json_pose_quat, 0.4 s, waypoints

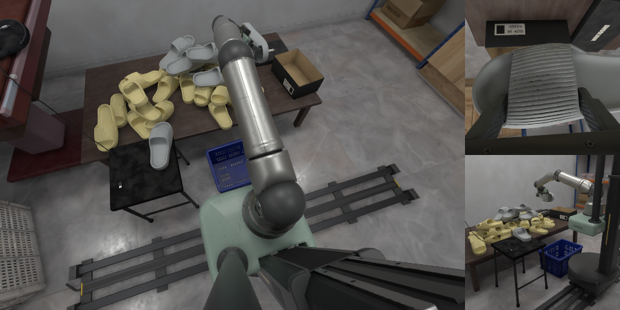R 801 -217 690, 23 -75 -62, 96 27 3, 81. Base. Camera -9 133 1271, 41 -12 -91, -29 -96 0
{"arm": {"position": [0.801, -0.217, 0.690], "rotation": [0.356, 0.549, 0.712, -0.254], "gripper": 0.081}, "base": [0.000, 0.000, 0.000]}

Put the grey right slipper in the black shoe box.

{"arm": {"rotation": [0.357, 0.549, 0.712, -0.254], "gripper": 0.071}, "base": [0.000, -0.125, -0.001]}
